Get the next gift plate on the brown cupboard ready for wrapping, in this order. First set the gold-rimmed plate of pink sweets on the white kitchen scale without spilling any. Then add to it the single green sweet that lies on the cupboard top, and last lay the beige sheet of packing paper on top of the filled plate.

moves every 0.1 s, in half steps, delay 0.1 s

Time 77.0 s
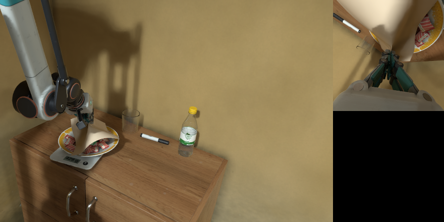C528 R440628465511573567402518496001e421488375

R511498503501524499500
R510500501500520500500
R507502501500514500500
R506506503499508501500
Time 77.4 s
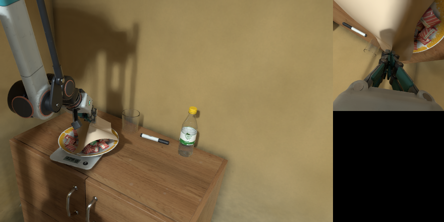C528 R443628466522573565402517513001e418489376

R503512506
R503516509497502503500
R503516509
R501512507499500504500
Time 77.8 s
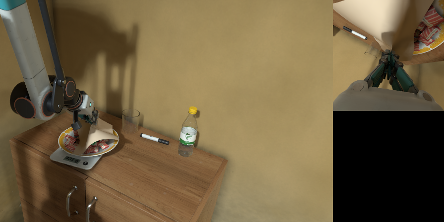C528 R444632468522574563403516516001e419492379

R500506503
R499500499
hold
hold
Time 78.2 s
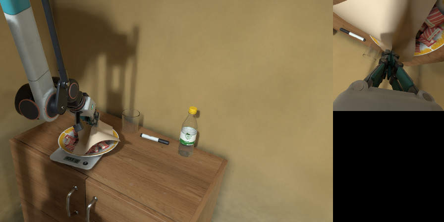C528 R444634469521575563402514516001e420493380

hold
R499498499497500503500
R499500499496500507500
R500502497493502513500
